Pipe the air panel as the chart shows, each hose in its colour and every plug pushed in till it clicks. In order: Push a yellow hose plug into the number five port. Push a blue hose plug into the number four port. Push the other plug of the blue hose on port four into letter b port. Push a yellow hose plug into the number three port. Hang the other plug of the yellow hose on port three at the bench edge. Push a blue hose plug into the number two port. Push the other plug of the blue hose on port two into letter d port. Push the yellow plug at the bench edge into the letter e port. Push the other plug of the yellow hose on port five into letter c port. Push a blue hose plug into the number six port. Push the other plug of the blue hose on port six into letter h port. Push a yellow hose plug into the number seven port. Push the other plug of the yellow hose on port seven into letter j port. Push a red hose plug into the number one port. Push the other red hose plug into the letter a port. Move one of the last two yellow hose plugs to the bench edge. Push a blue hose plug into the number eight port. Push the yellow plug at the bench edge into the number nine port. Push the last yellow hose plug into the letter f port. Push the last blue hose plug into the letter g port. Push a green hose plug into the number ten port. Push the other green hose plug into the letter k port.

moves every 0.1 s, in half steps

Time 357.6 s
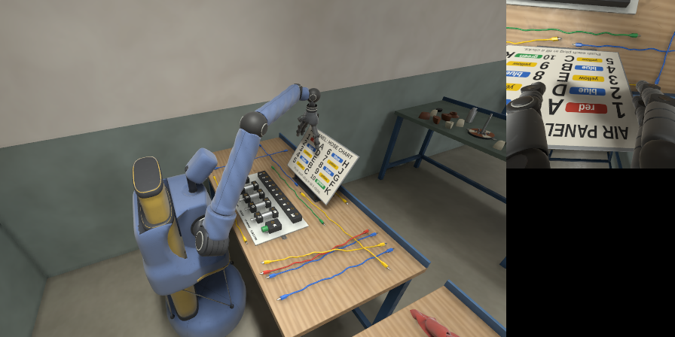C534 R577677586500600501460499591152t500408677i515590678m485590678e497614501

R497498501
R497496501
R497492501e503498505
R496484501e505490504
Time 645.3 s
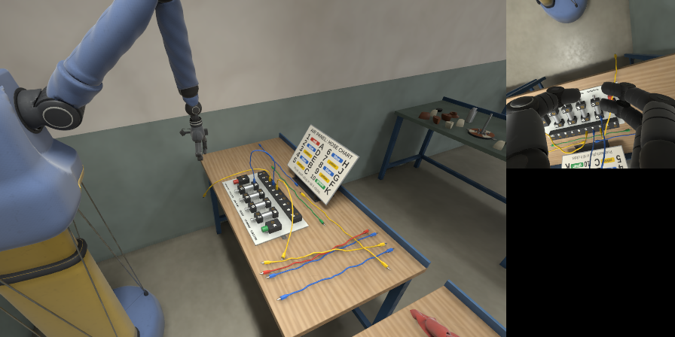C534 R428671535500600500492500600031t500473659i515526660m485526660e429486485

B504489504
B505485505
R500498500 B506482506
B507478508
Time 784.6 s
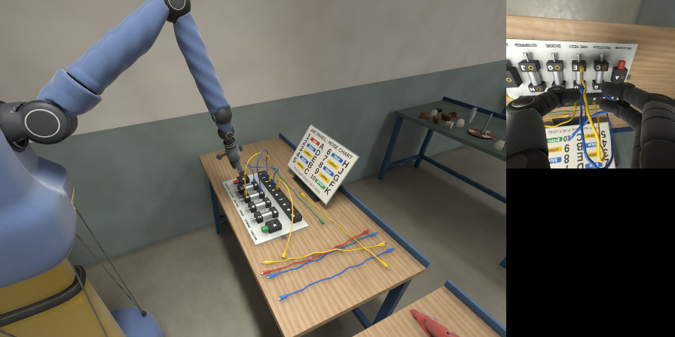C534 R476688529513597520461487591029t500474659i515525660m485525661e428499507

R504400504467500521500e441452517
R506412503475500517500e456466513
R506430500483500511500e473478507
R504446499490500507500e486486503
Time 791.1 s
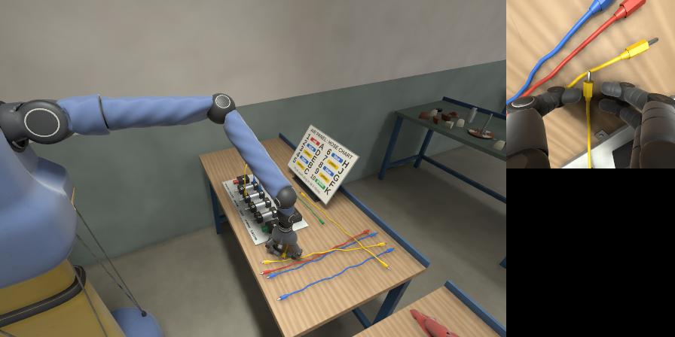C534 R530747436500600500408500540029t500474659i515525660m485525660e464589488

hold
Ri500495500
Rt500503500i500495500m500495500
R496502501t500503500
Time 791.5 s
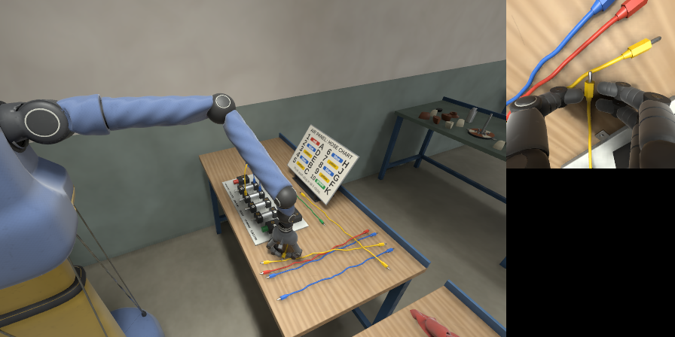C534 R530747436500600500408500540020t500477659i515519660m485519660e464589488

Rt500503500i500495501m500496501
Rt500504500i500496501m500496501
Rt500504500i500495500m500495500
Rt500505500i500495500m500495500
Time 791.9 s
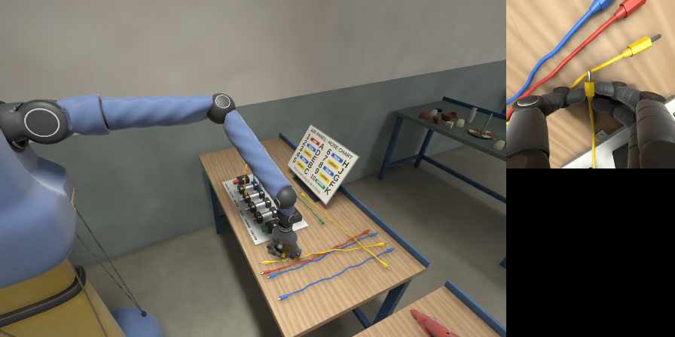C534 R530747436500600500408500540010t500481659i515514660m485514660e464589488

Rt500499500i500501500m500495500
Ri500501500m500495500
Rm500495500
Rm500495500
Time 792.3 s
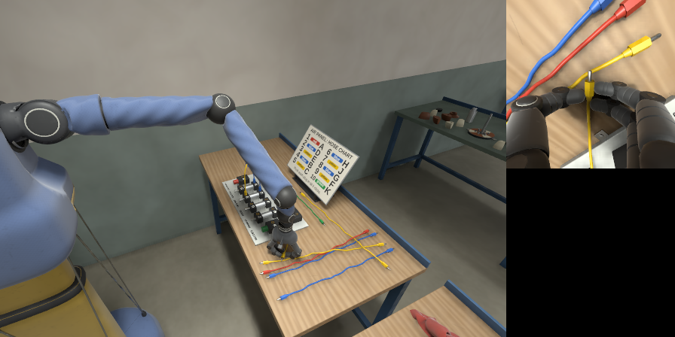C534 R530747436500600500408500540009t500480658i515514660m485510660e464589488

Rm500495500
Rm500495500
Rm500495500
Rt500502500m500499500
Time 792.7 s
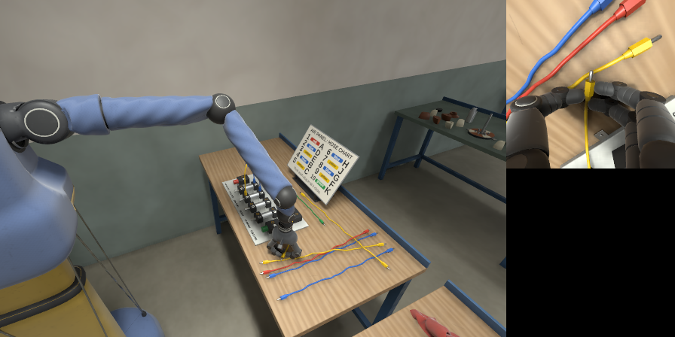C534 R530747436500600500408500540009t500479659i515514660m485507660e464589488

Rt500506498i500497499m500498498
Rt500509497i500494498m500495497
Rt500511495i500492496m500493496
hold
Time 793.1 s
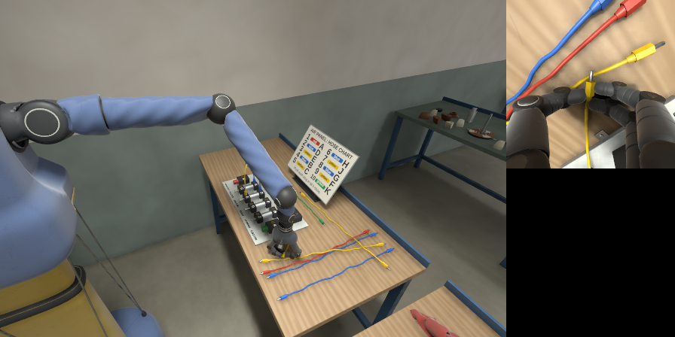C534 R530747436500600500408500540006t500482658i515514659m485507659e464589488

hold
hold
hold
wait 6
R497498500
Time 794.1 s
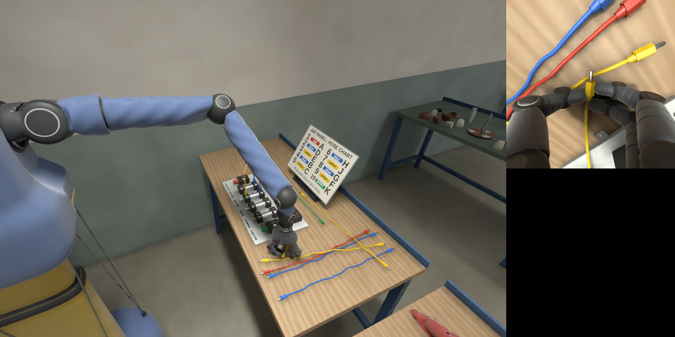C534 R530747436500600500408500540006t500482658i515514659m485507659e464589488

R497494500
R497486500
R499478499t500506497i500495498m500494497
R499478499
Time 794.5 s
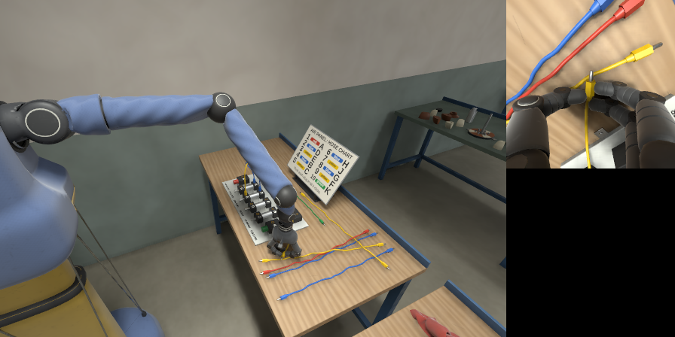C534 R530746436500600500408500540006t500482658i515514659m485507660e464587489

hold
Ri500494498m500494498
hold
hold
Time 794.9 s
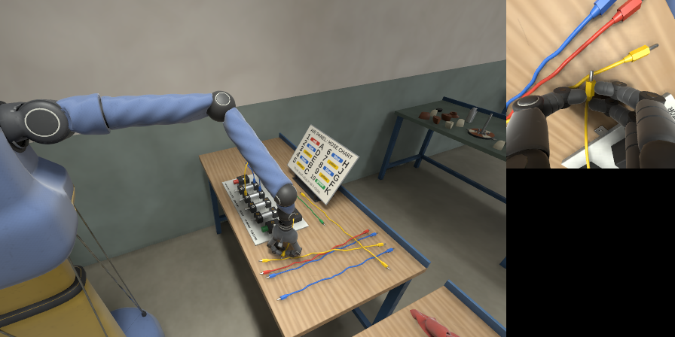C534 R530745436500600500408500540006t500482658i515514660m485507661e464587489

R494478500
R490458501500502500500
R480438503500504500500
R462430507500508500500
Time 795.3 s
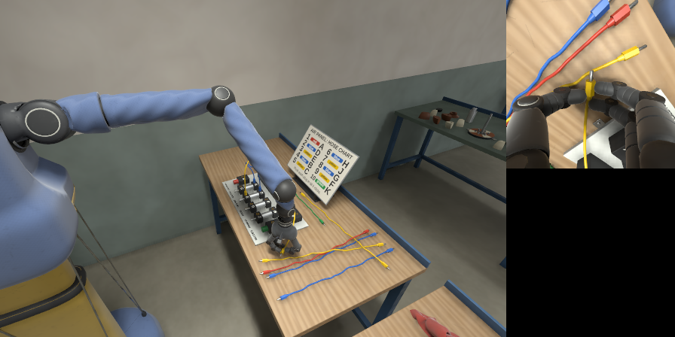C534 R528738436500600500409500541006t500482658i515514660m485507661e463580491

R436426516500512500500t500507497i500493497m500493496
R412434525500516500500t500508497
R394458535500518500500t500509496i500492496m500492495
R387480542499518501500t500510495i500491496
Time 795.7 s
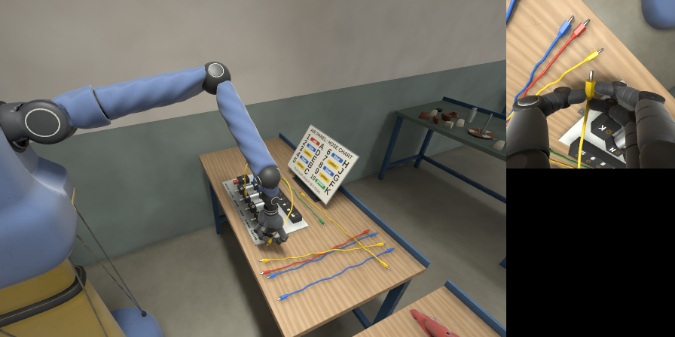C534 R512725441501600501414501551006t500482658i515514660m485507661e460559497

R385506547500520503500m500491495
R393522551500520503500
R397538552500520503500t500508496i500492496m500492496
R401548551499520501500i500493497m500493497
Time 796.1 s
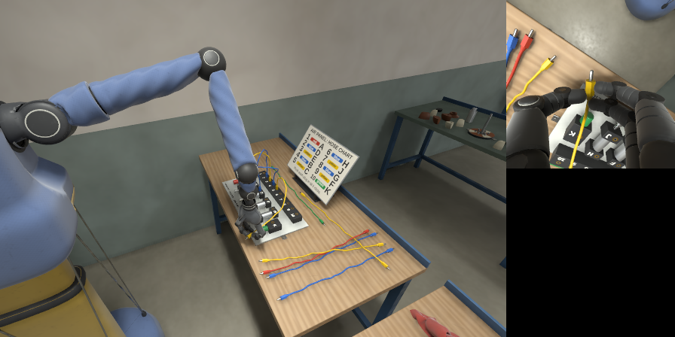C534 R493728450501600501421500561005t500483658i515514661m485507660e457549499

R404558545499518501500t500507497m500494497
R408564535499516501500t500508496m500493496
R417560518500514500500
R431548501500510500500
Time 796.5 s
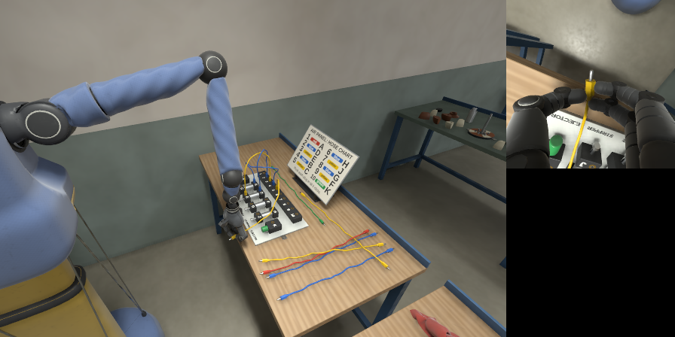C534 R471742459500600500430500571006t500482659i515514661m485507661e458554499

R449532489i500492496
R466520483i500493496
R482508487
hold
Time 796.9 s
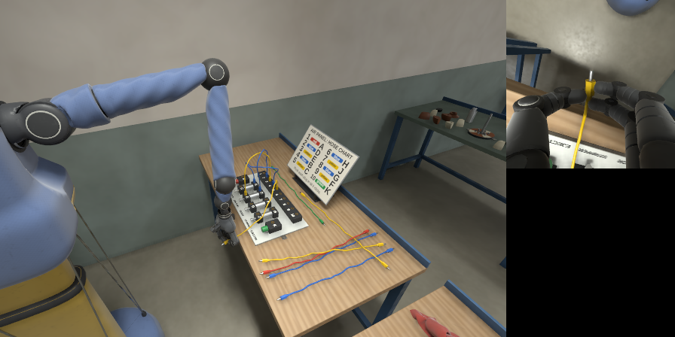C534 R464748457500600500431500573006t500482659i515514661m485507661e459559498

R499498499
hold
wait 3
R500498497
hold
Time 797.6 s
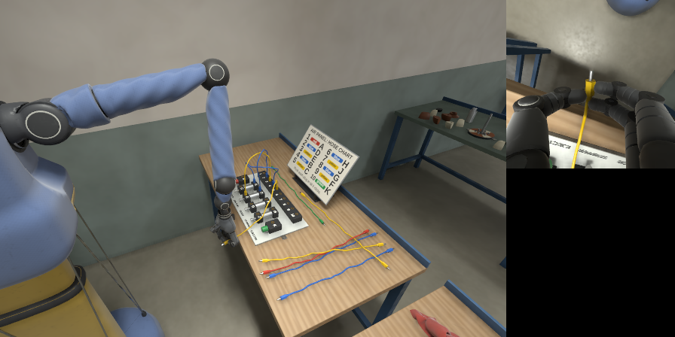C534 R464748457500600500431500573006t500482659i515514661m485507661e459559498

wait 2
Rt500506497i500495497m500495497
Rt500500499i500502499m500505499
Rt500493500i500509499m500515499
Rt500490501i500511499m500516499
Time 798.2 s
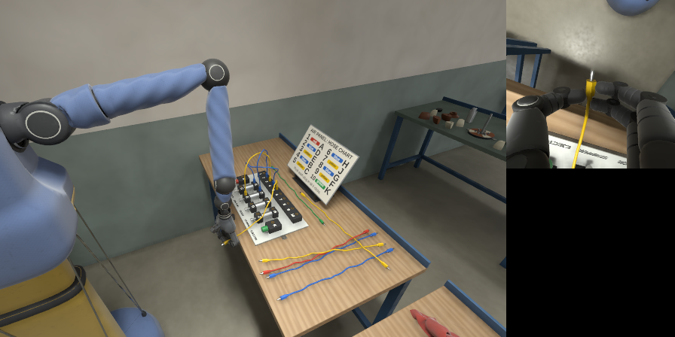C534 R464748456500600500431500573009t500482658i515516661m485510660e459559498

Rt500491501i500510500m500514500
Rt500496500i500505500m500507500
hold
hold
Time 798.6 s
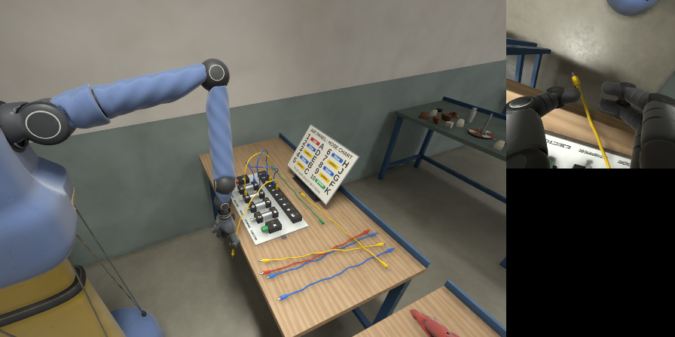C534 R464748456500600500431500573031t500473659i515526660m485526660e459559498

hold
hold
hold
hold
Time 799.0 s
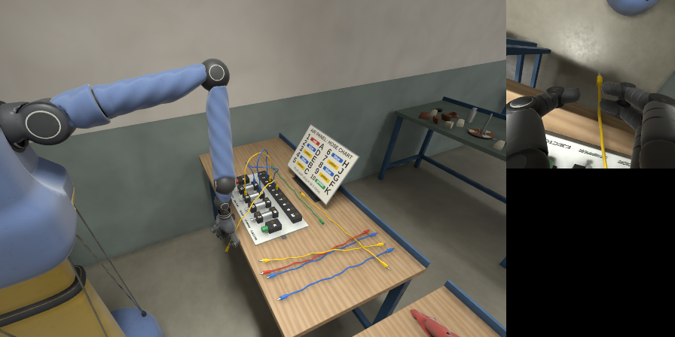C534 R464748456500600500431500573031t500473659i515526660m485526660e459559498

hold
hold
hold
hold
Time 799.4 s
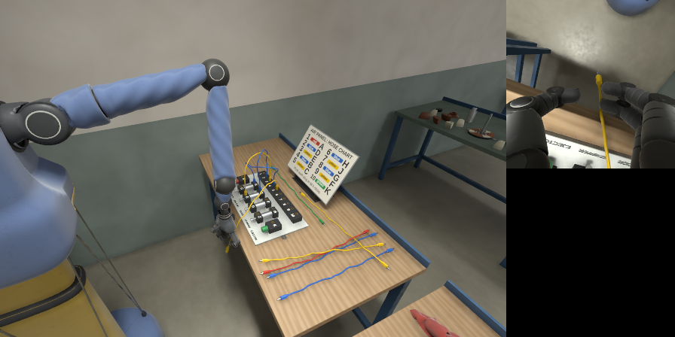C534 R464748456500600500431500573031t500473659i515526660m485526660e459559498

R497492500
R497480500
R494468508
R493458521
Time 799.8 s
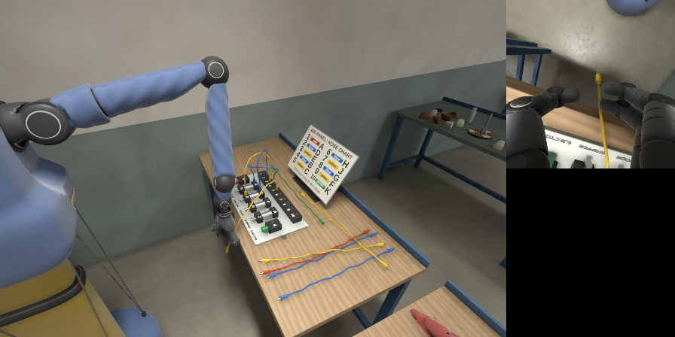C534 R464746457500600500431500573031t500473659i515526660m485526660e458556498

R492460534
R494470545
R497484545
R499492535
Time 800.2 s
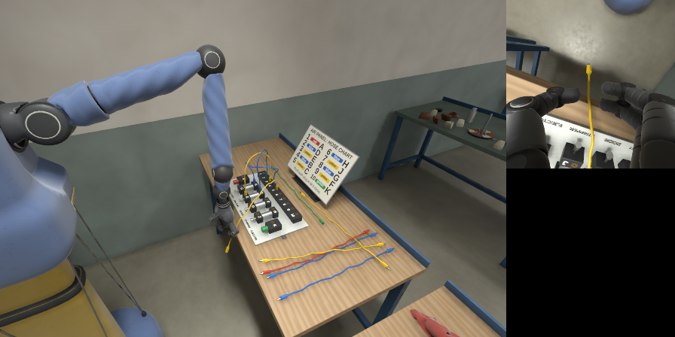C534 R463739466500600500431500573031t500473659i515526660m485526660e456547499

R500496520
R500496508
hold
hold
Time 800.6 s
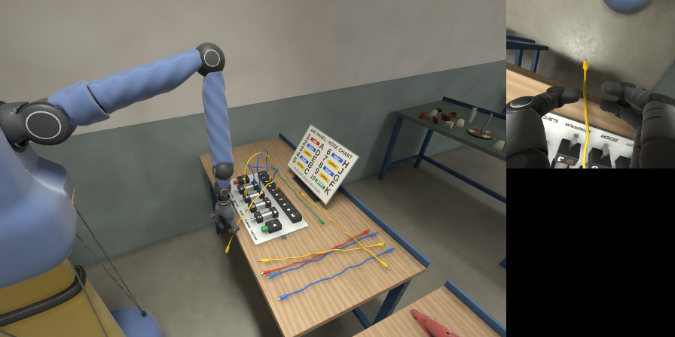C534 R463738469500600500431500573031t500473659i515526660m485526660e456546499

hold
hold
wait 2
R489502483
R477508466503500500500
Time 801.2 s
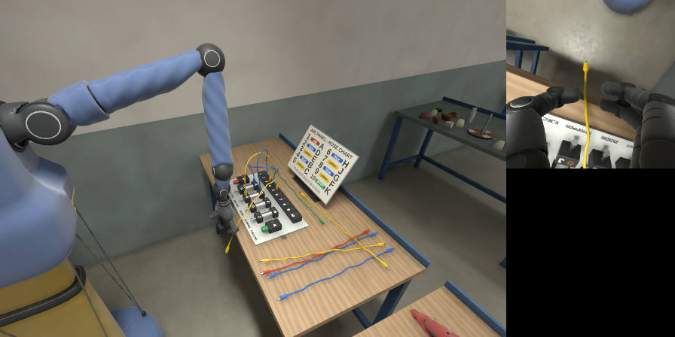C534 R462739467500600500431500573031t500473659i515526660m485526660e456547499

R466520449508500500500
R460534441514502500500
R466552443518502501500
R475568455518500501500
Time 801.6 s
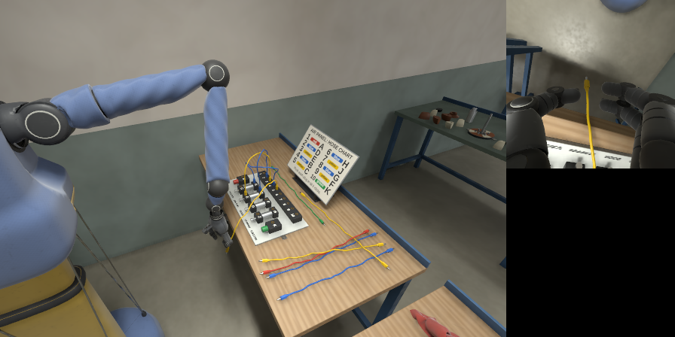C534 R455747456499600510432492573031t500473659i515526660m485526660e460560497

R489578475518500501500
R501578493517500500500
R511562508513500499500
R516538516
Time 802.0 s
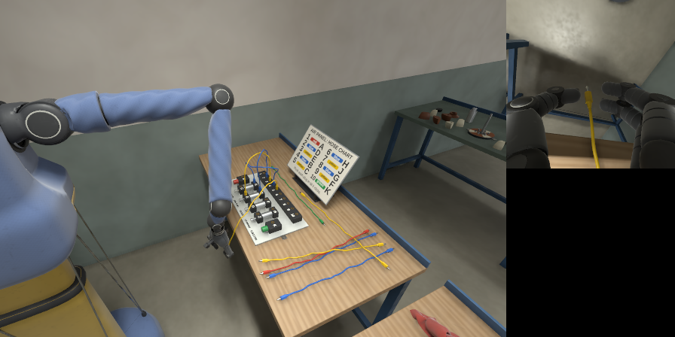C534 R456762456499598519432485572031t500473659i515526660m485526660e462581494

R510516513
R503504506
hold
hold
hold
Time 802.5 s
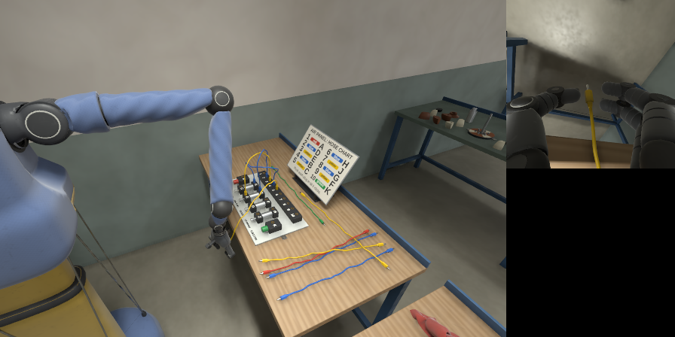C534 R457764457499598519432485572031t500473659i515526660m485526660e463583493

hold
R499498501
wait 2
R497496500
hold
